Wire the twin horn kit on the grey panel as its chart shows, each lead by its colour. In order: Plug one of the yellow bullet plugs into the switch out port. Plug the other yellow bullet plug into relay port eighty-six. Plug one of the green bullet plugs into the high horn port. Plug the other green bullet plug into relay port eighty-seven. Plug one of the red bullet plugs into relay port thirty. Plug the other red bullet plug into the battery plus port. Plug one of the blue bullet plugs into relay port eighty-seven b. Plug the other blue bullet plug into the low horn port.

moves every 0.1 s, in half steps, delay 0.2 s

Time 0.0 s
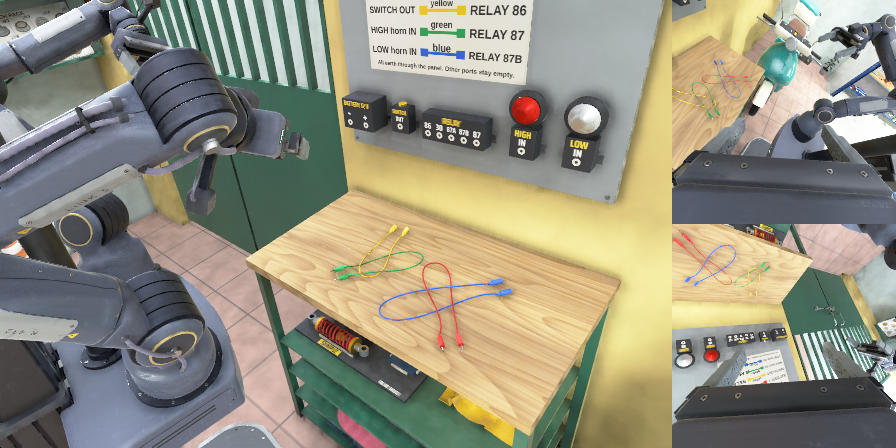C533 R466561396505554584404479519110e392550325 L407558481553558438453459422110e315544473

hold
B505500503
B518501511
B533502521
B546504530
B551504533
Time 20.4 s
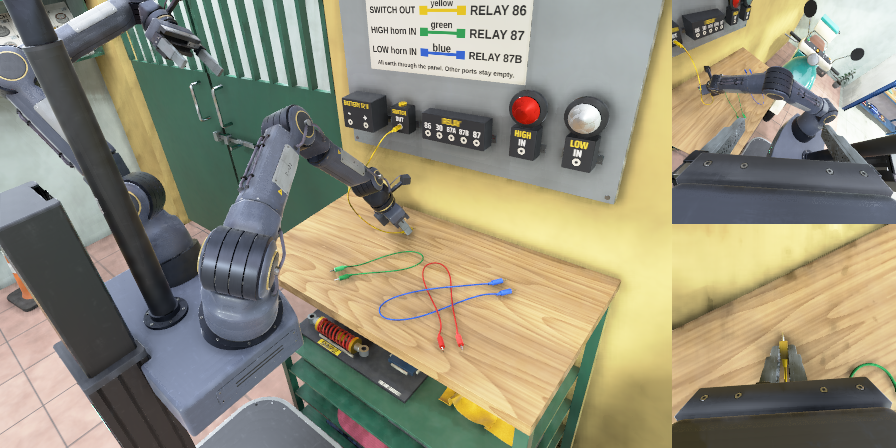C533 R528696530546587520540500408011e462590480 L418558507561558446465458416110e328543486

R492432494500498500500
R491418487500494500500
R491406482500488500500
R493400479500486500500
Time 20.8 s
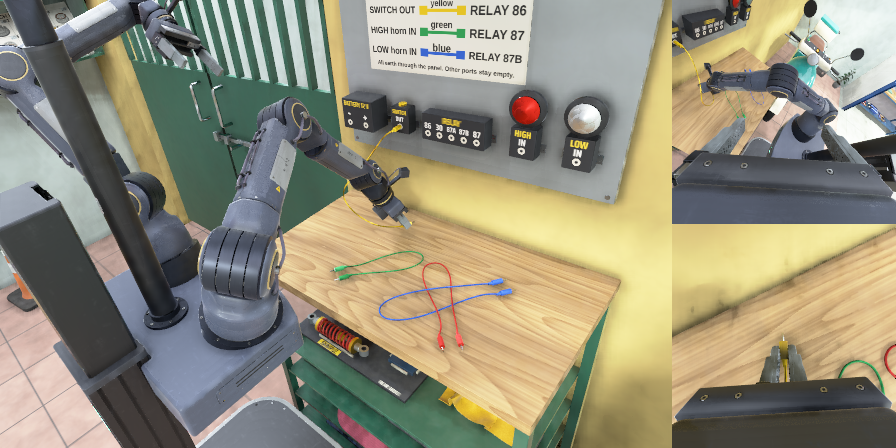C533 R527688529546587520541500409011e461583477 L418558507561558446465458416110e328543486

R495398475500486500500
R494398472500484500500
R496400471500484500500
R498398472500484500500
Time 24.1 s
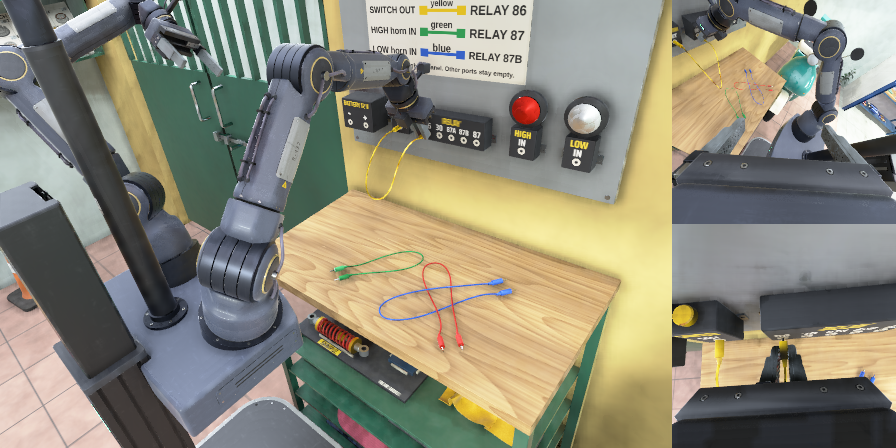C533 R542623530535586537573500431011e478552447 L418558507561558446465459416110e328543486

hold
hold
R504498502
R500498496
R498498495
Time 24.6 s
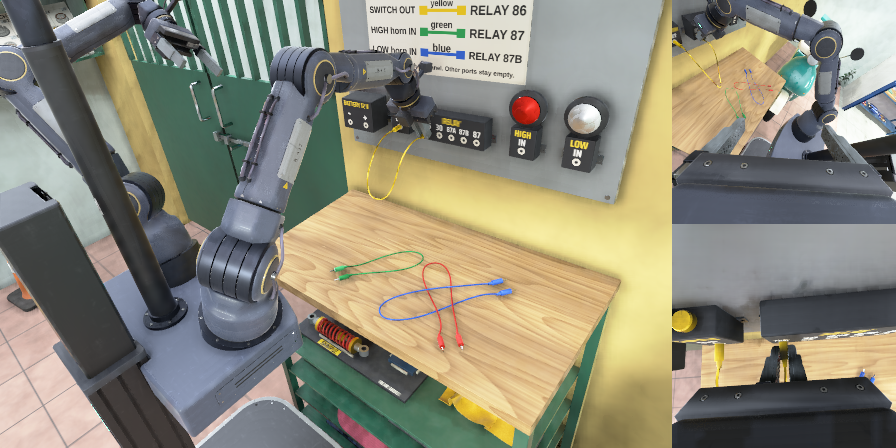C533 R543623531534587536573500431011e479554448 L418558507561558446465459416110e328543486

hold
hold
R497498496500500500517
hold
hold
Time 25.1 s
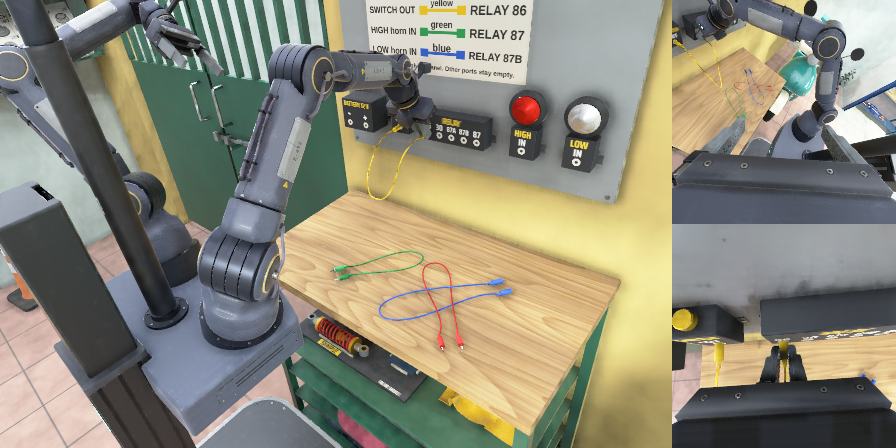C533 R543623531535586538573500431011e478552447 L418558507561558446465458416110e328543486

hold
R498498495500500500512
R487490485
R474480471
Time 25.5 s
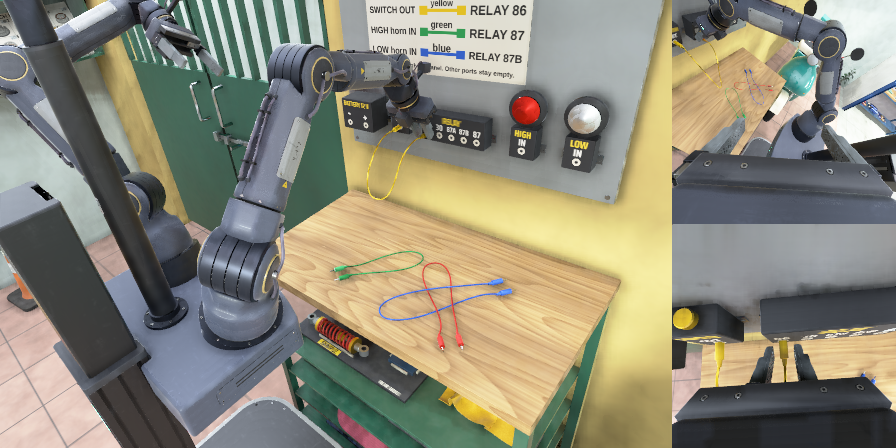C533 R542623531535586538573500431028e478552447 L418558507561558446465458416110e328543486

R461468458500492500500
R456460453500480500500
R458462454499470502500
R467472463497466501500
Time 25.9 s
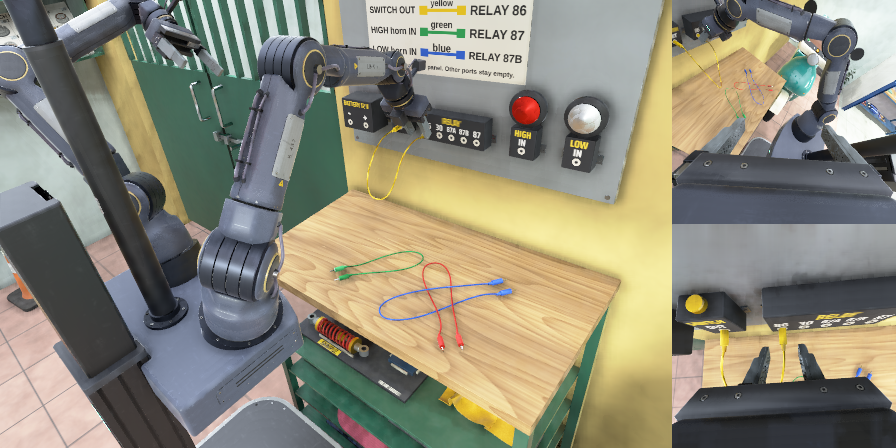C533 R538619526535586538574500433040e475547441 L418558507561558446465458416110e328543486

R473480469498462499500
R474482471500462500500
R475486470499462502500
R475490470499462502500
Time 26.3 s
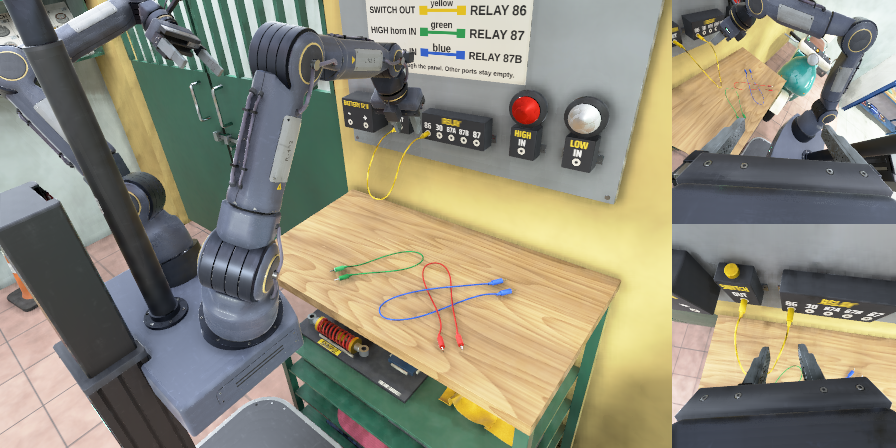C533 R530612517524586545588499453040e476541427 L418558507561557446465458416110e328543486

R475494470500462500500
R476496468500462500500
R473502464499462502500
R472506466499462502500
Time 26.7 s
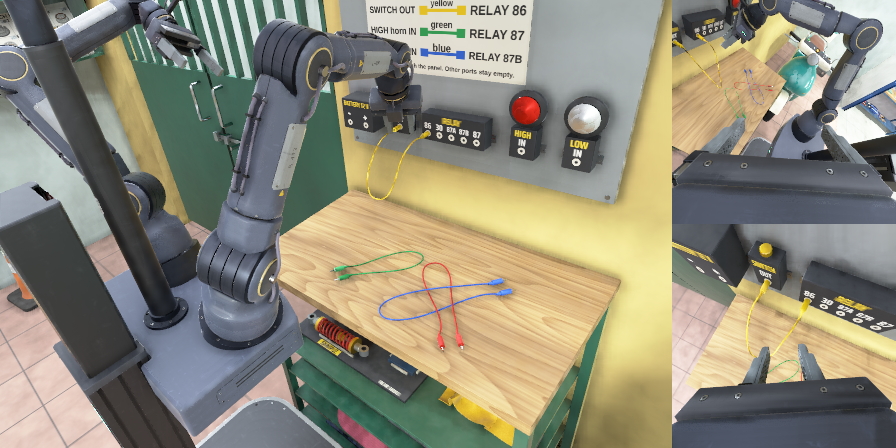C533 R525610511511586550598500480040e480540417 L418558507561558446465458416110e328543486

R474510467500462500500
R473516464500460500500
R474522462500460500500
R474528462500462500500
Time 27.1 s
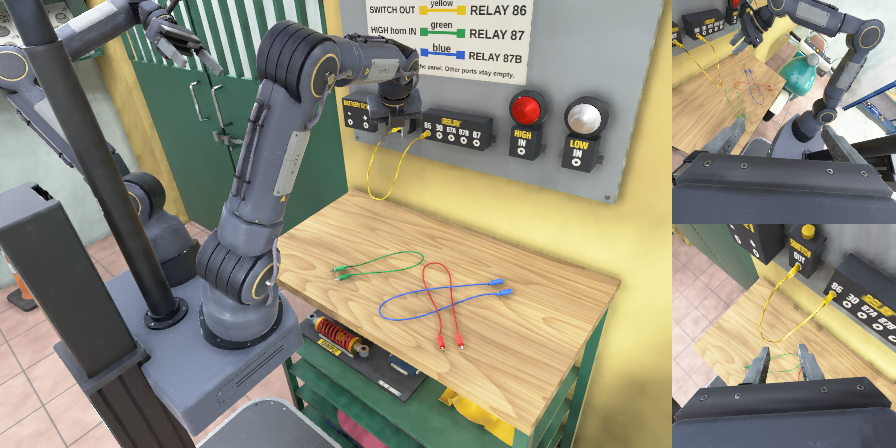C533 R519610504496586551600500508040e482540410 L418558507561558446465458416110e328543486

R474534462499462502500
R474538462500462500500
R475544465500462500500
R476548463500462500500
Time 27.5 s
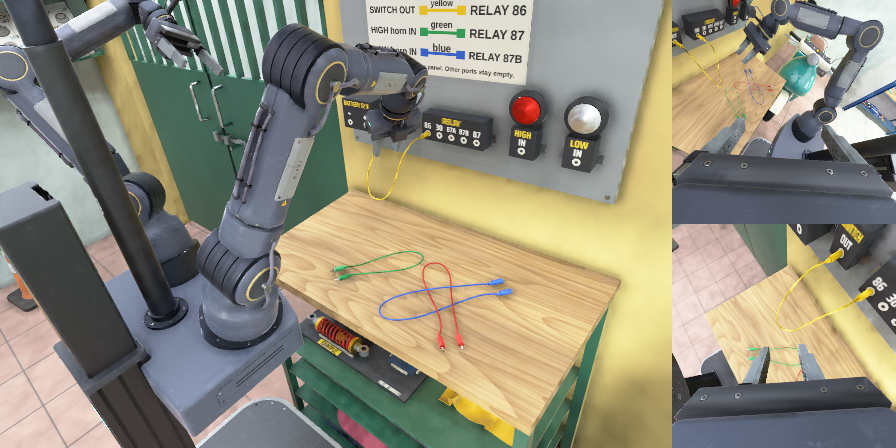C533 R514616496482586547593500536040e485541406 L418558507561558446465458416110e328543486

R476554463500462500500
R475558465500462500500
R475564465498462499500
R477566466498462499500
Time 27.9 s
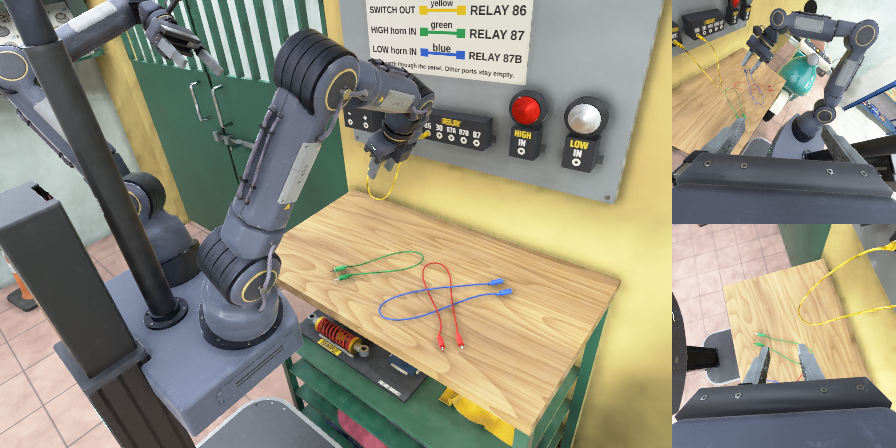C533 R508626489469586541579500561040e488543405 L418558507561558446465458416110e328543486

R477568466500462500500
R479574467500462500500
R477576470500462500500e531528527
R479578471500462500500e531532531
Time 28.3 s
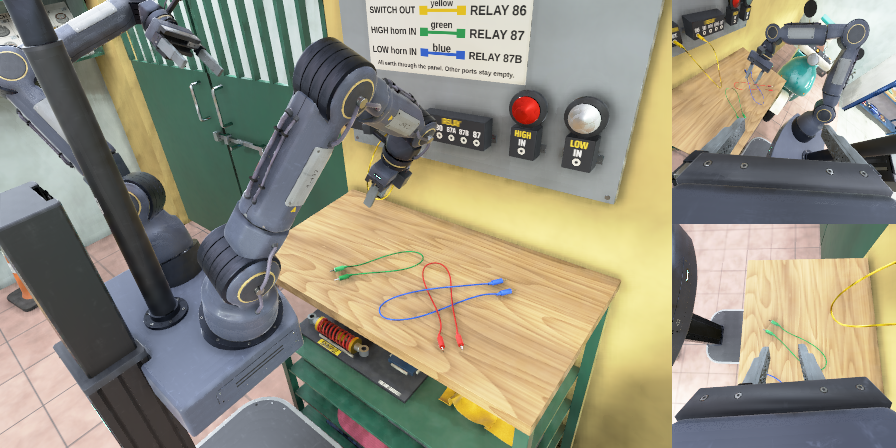C533 R503640482459586530559500581040e494547408 L418558507561558446465459416110e328543486

R479576474500462500500
R480578472498462499500
R480578477498462499500
R481574479501464498500
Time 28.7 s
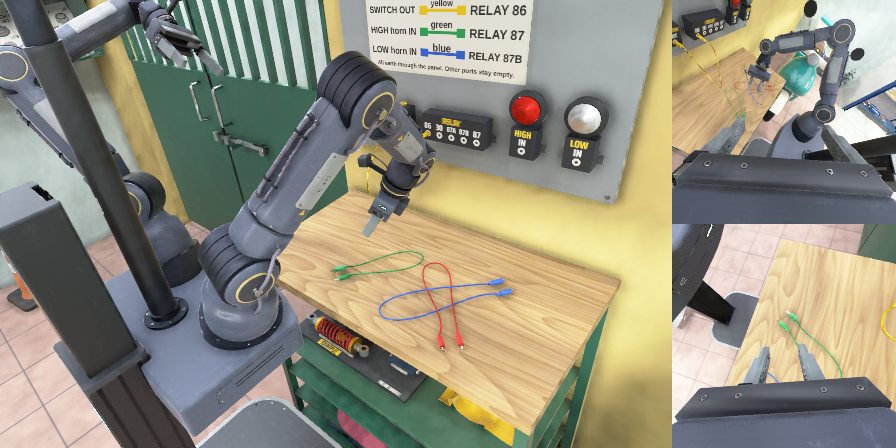C533 R499657476452586517533500594040e501554413 L418558507561558446465459416110e328544486

R482574482501462498500
R481570484500462500500
R484568487500462500500
R481568493501462498500
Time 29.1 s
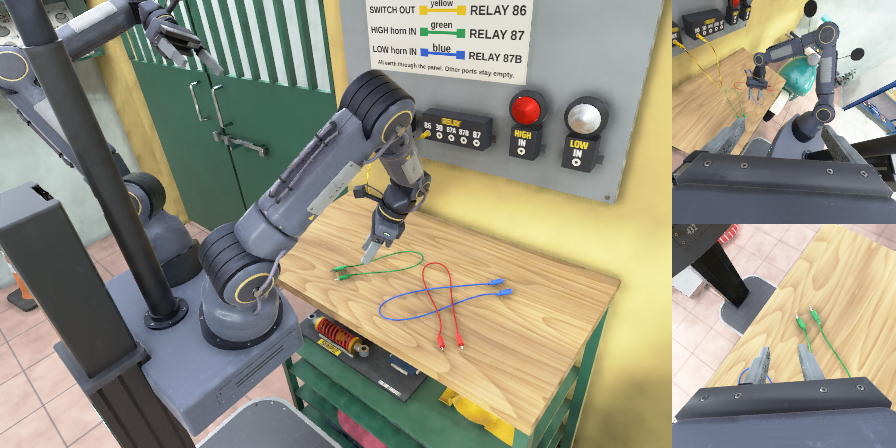C533 R495673471450587503506500600040e508564421 L418558507561558446465459416110e328544486

R474566507501466498500
R467556526500472500500
R462534546500484500500
R461512556
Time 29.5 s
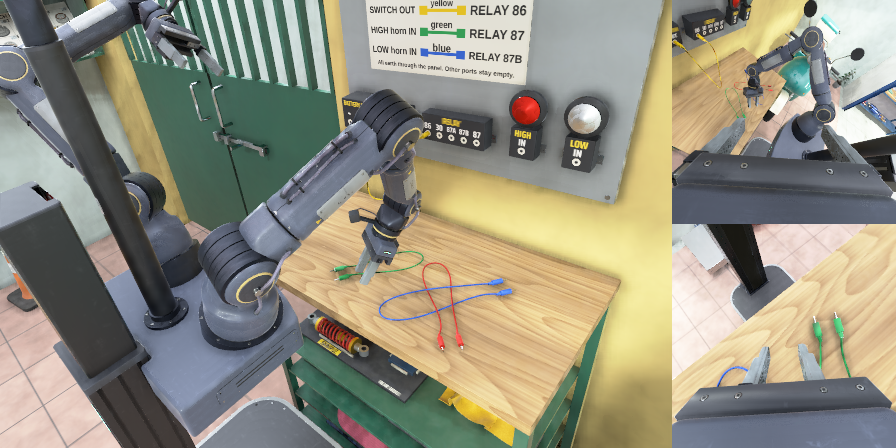C533 R491688470451587490478500598040e512574431 L418558507561558446465459416110e328544486

R466500555501500498500
R476500539e480504535
R485500521e487500522
R495500506500500500500e496500507
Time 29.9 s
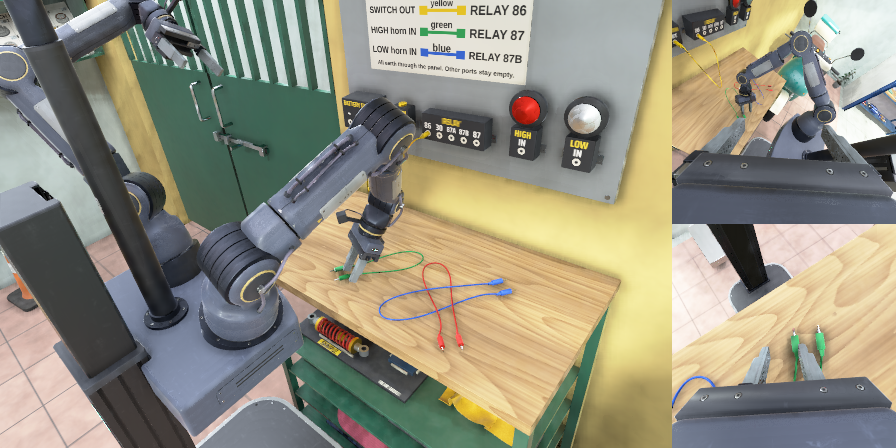C533 R483692481452587486471500596040e510580441 L418558507561558446465459416110e328544486

hold
hold
R497510496
R494520495
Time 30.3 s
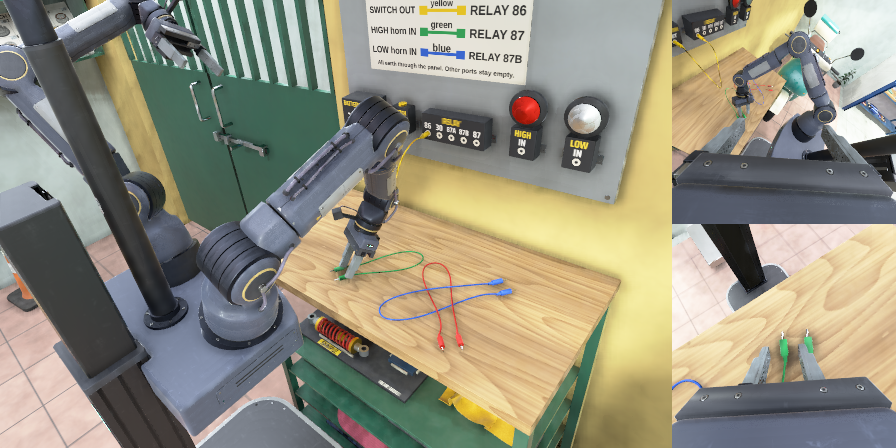C533 R481692484452587485471500596040e508580444 L418558507561558446465458416110e328543486

R494524495
R495518497
R498510499
hold
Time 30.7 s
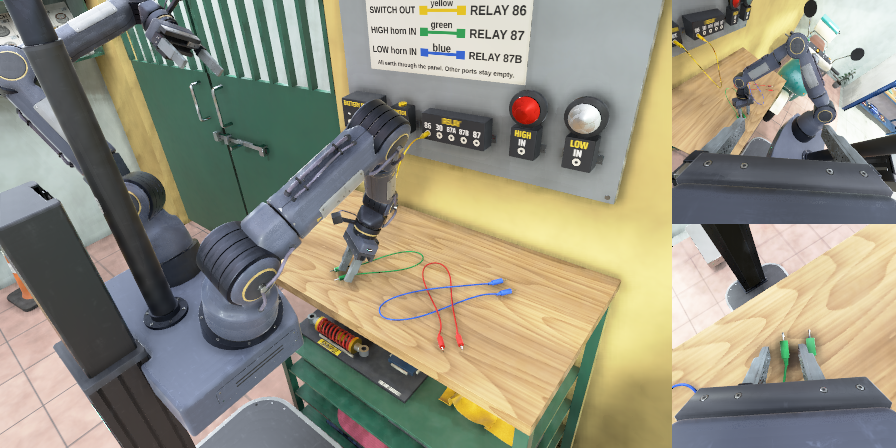C533 R480695483452586485471500596040e508582445 L418558507561558446465458416110e328543486

hold
R500502500500500500460
hold
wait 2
R499502497
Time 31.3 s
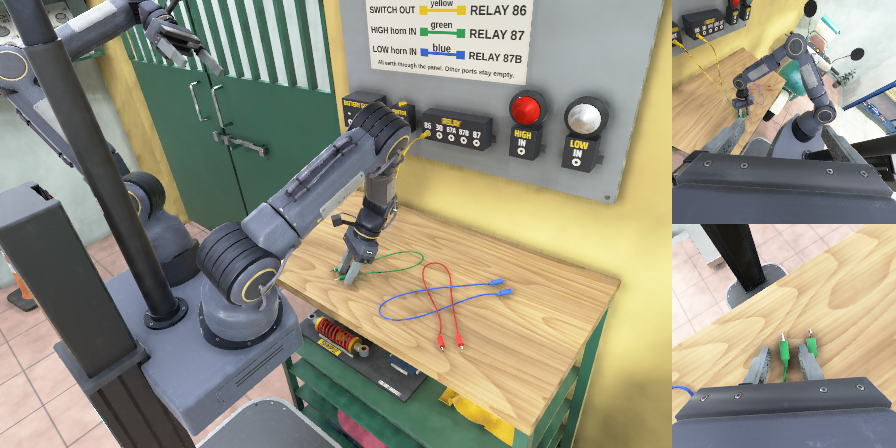C533 R480696483452586485471500596039e509583445 L418558507561558446465458416110e328543486

hold
hold
hold
hold
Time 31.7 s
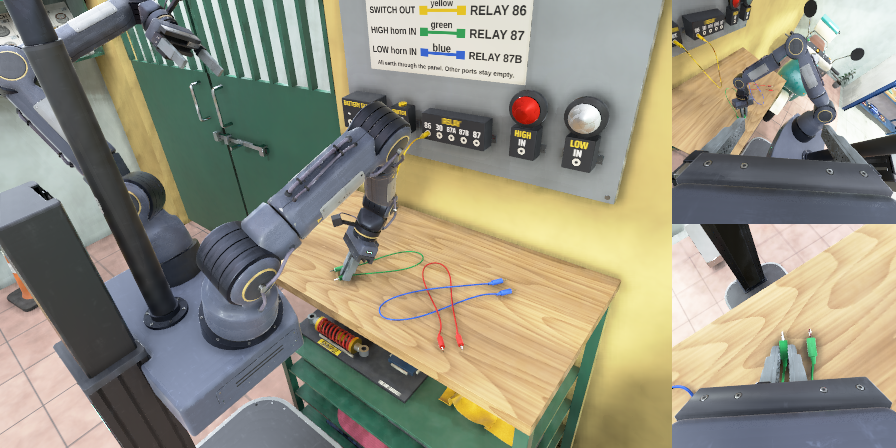C533 R480696483452586486471500596011e509583445 L418558507561558446465458416110e328543486

hold
R510494480
R522486460
R537476440
R543468432500504500500
R537460454500518500500
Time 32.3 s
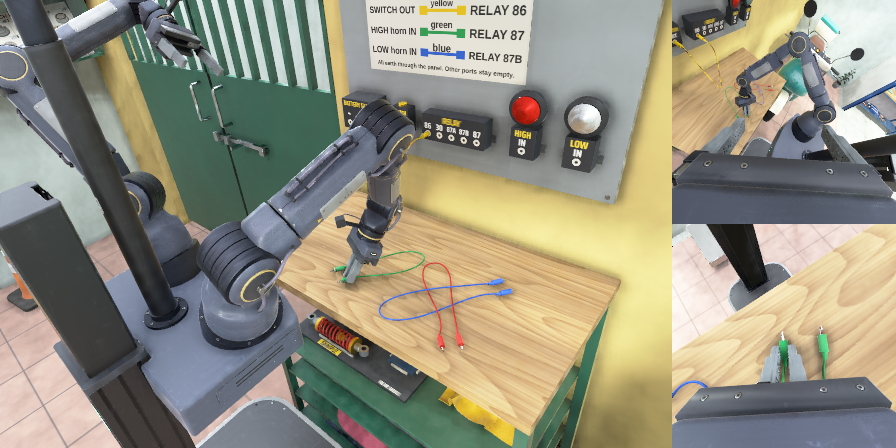C533 R483694478452587486471500596011e510581442 L418558507561558446465458416110e328543486

R528454480500532500500
R521454499500538500500
R515458505500538500500
R516460508500538500500
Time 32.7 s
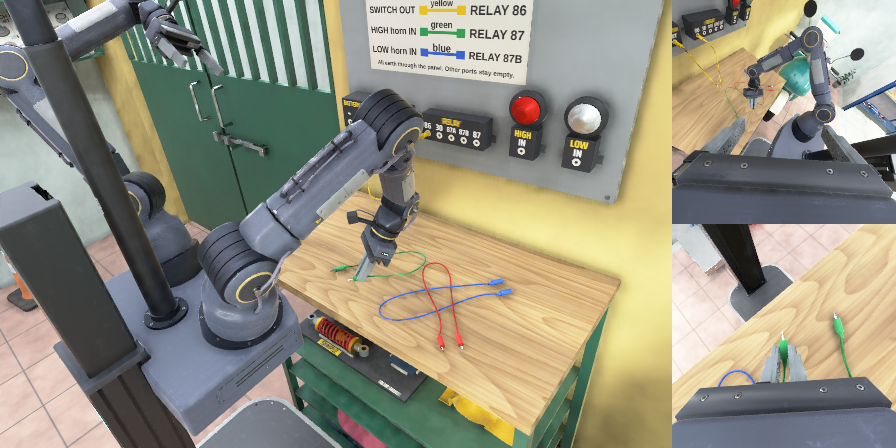C533 R491685470451587494487500599011e512573429 L418558507561558446465458416110e328543486

R520456510500540500500
R521454511500540500500
R523454512500538500500
R526452511500538500500e477466475
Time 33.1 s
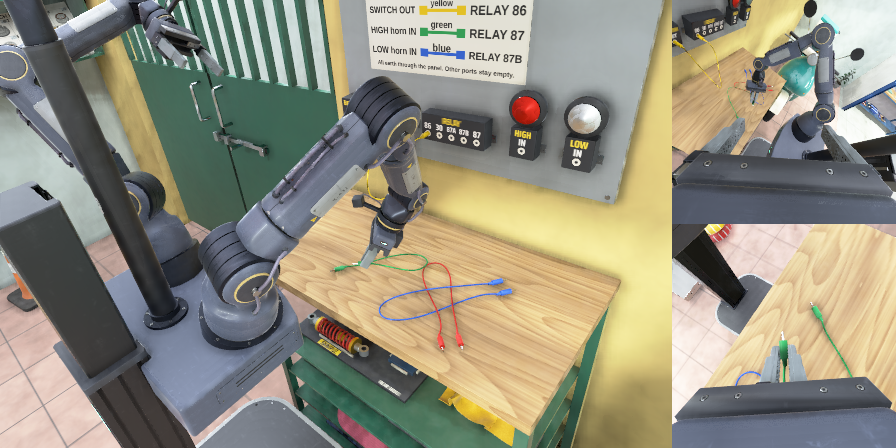C533 R495676472451587509517500599011e510565421 L418558507561558446465458416110e328543486

R530452513500540500500
R531452513500540500500
R535450511500538500500
R538450510500538500500
